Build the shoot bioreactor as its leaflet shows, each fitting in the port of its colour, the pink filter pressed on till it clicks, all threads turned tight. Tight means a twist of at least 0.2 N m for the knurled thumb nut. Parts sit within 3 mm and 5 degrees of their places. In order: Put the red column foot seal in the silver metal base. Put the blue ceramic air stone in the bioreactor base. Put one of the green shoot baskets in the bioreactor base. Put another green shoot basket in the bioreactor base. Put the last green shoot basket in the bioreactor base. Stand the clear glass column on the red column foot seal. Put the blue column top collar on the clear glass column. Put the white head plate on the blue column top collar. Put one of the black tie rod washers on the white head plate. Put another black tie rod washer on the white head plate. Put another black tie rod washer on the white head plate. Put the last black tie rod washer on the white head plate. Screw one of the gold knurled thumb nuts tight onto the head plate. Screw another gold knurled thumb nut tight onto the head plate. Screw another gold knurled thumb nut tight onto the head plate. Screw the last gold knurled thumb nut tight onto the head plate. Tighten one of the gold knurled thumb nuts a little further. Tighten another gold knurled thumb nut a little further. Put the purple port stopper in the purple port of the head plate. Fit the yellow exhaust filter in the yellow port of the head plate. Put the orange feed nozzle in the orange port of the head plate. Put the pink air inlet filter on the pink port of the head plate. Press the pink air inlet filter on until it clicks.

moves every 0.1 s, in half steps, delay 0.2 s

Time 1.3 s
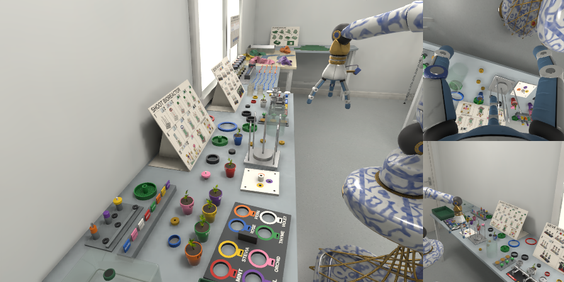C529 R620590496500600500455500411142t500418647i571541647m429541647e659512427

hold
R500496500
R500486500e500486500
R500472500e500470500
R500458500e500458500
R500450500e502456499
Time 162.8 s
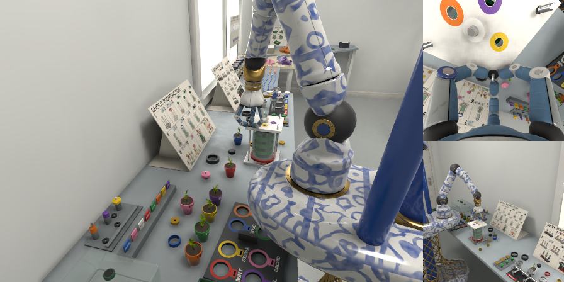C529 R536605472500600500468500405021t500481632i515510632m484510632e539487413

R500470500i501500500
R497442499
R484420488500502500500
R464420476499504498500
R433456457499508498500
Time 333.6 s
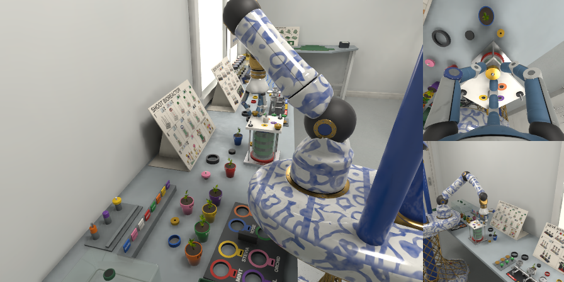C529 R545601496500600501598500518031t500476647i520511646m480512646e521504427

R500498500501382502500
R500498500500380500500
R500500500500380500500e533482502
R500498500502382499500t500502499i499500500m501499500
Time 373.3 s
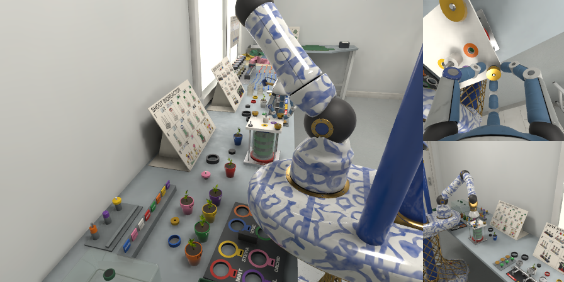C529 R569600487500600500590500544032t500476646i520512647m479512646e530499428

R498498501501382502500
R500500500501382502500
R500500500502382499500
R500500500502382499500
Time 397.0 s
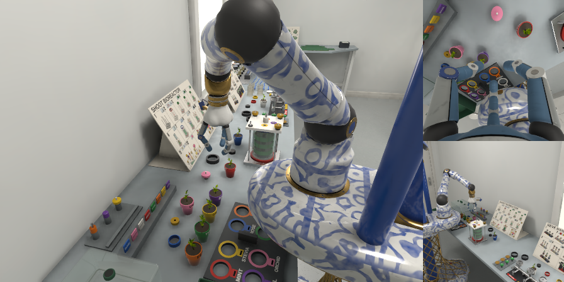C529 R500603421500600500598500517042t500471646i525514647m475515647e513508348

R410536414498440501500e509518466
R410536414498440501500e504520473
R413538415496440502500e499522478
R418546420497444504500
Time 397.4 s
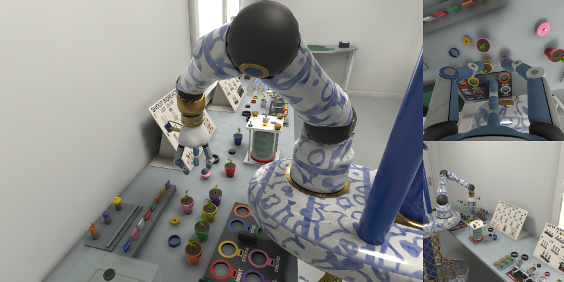C529 R483609406501600501585499553042t500471646i525514647m475515647e516511341

R438570440497458504500
R460590465499474503500
R482588487e462548502
R494568497e471538502
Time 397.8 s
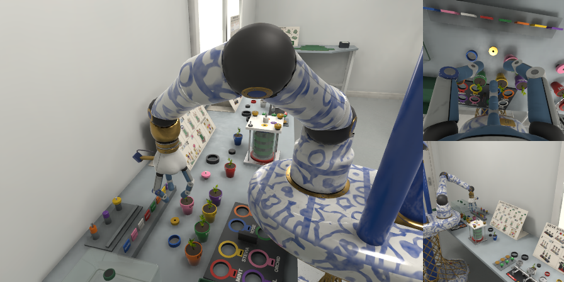C529 R468624392500600500560500580042t500471646i525514647m475515647e512519337

R500536500e484520504
R501512502498500501500e493506504
hold
hold
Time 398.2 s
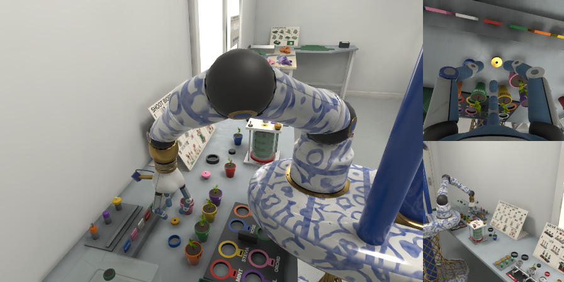C529 R467633391500600500559500580042t500471646i525514647m475515647e508525337

R502520508
R505542513501502502500
R504552512
R503548505500502500500
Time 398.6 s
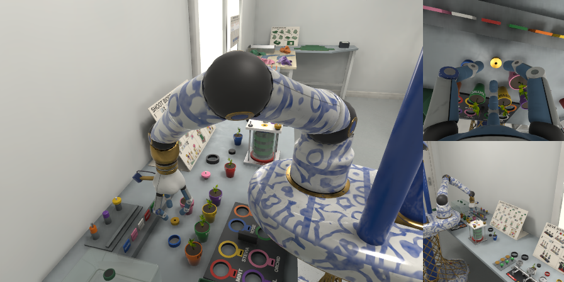C529 R468637392500600500560501580042t500471646i525514647m475515647e506527339

R500538500
R500528500e490522499
R500514500
hold
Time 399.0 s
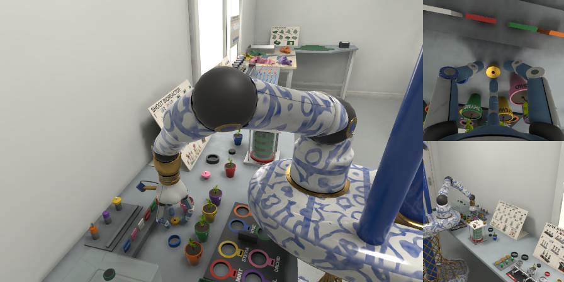C529 R468645393500600500560500580042t500471646i525514647m475515647e503531340

hold
Rt500502500i498499500m502498500
Rt500504500i496498500m504497500
Rt500504500
Rt500504500i496498500m504498500
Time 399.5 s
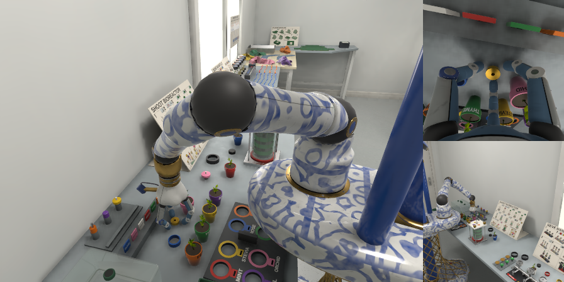C529 R468645393500600500560500580038t500473646i524513646m477513647e502532339

Rt500504500i496498500m504498500
Rt500504500i496498500m504498500
Rt500504500i496498500m504498500
Rt500504500i496498500m504498500
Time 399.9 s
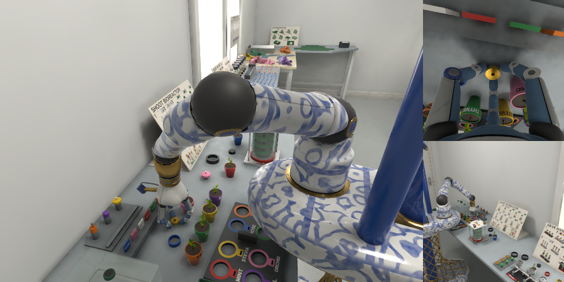C529 R468645393500600500560500580028t500478646i519511646m481511646e502532339

Rt500505500i496498500m504498500
Rt500501500i499500500m500499500
Rt500505498i494497497m506496497
Rt500509495i488493493m513492493
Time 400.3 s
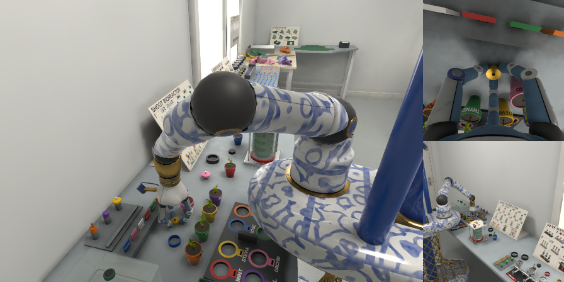C529 R468645393500600500560500580024t500481647i517510647m483510647e502532339

Rt500513494i484491491m517490491
Rt500512494i485491492
hold
Rm515491492
hold
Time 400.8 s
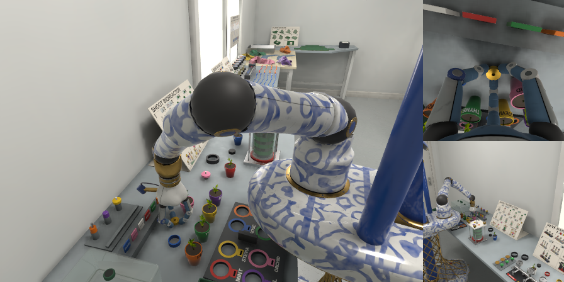C529 R468646393500600500560500580021t500482646i516509646m484510646e502532339

R500494500
R500470500
R500438500
R501406502e537446489
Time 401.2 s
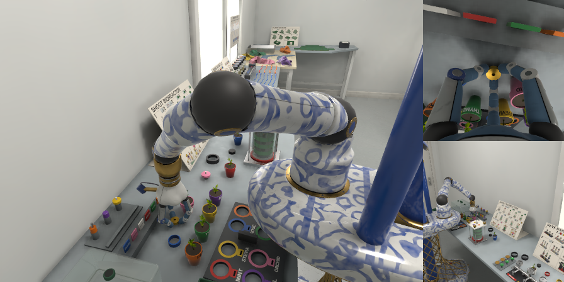C529 R468645393500600500560500580021t500482646i516509646m484510646e502532339

R503386505502496499500
R515384519502476499500
R531398536502454499500
R545428553500436500500e528434539
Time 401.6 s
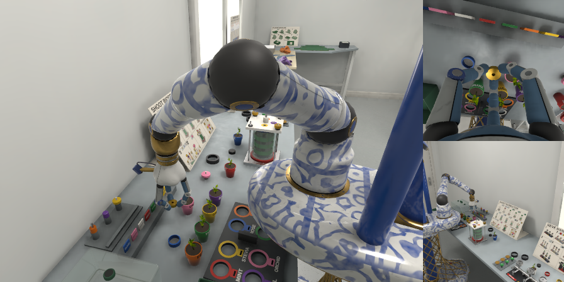C529 R468625393499600500558500581021t500482646i516509646m484510646e509522338

R550456564502424499500
R552470567502418499500
R554474566502416499500
R557474567502416499500
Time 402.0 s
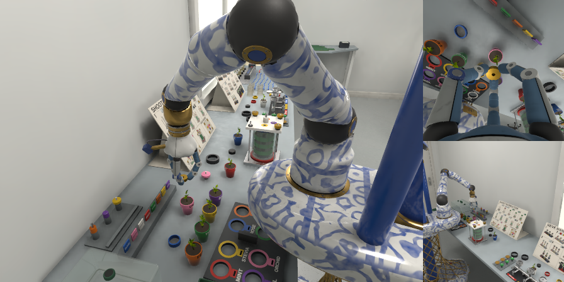C529 R479611406499600500507500600021t500482646i516509646m484510646e517504349

R557474567502416499500e525452566
R557474567502418499500i485493493m514490492e528456564
R555474568502418499500
R555474568502416499500
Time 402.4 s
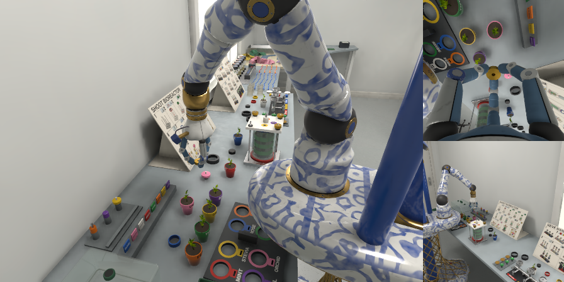C529 R491606419499600500449500586021t500482646i516509646m484510646e522493364

R557474567502416499500
R556474565504418498500
R556474565504418498500e540476553
R555474568502418499500e538482550
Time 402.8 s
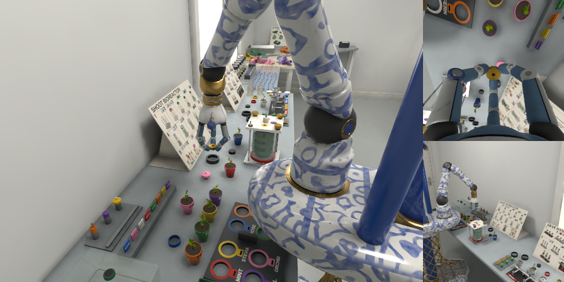C529 R502601432499600499410499543021t500482646i516509646m484509646e532485378

R557474567502418499500e537484548
R557474567502416499500
R556474565504416498500
R556474565504418498500
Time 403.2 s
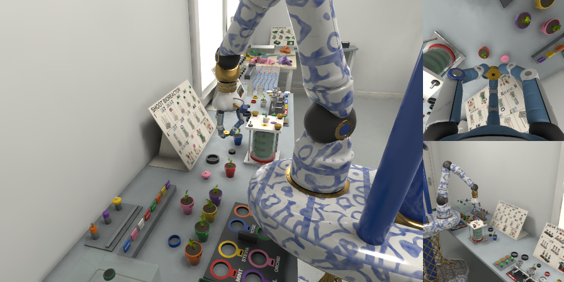C529 R512596444499600500400499492021t500482646i516509646m484509646e538482386

R556474565502418499500
R556474565501416497500
R554476566501416497500i486491492
R555476563502418499500
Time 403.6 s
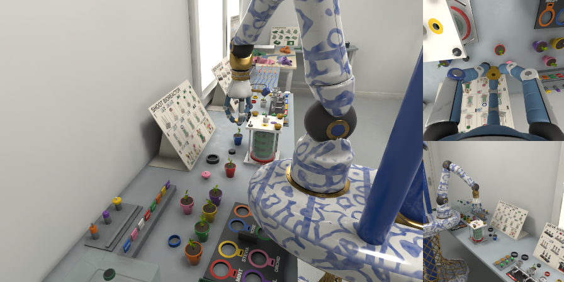C529 R525590459499600500427499432021t500482646i516510646m484509646e545480396

R550482559502424499500e497508529
R537502543502444499500e485510526
R521522525500466500500
R508522511
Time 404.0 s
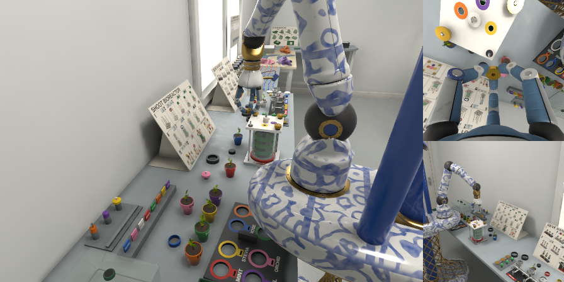C529 R535587471500600500470500404021t500482646i516509646m484509646e544482403

R504510503502496499500
hold
hold
hold
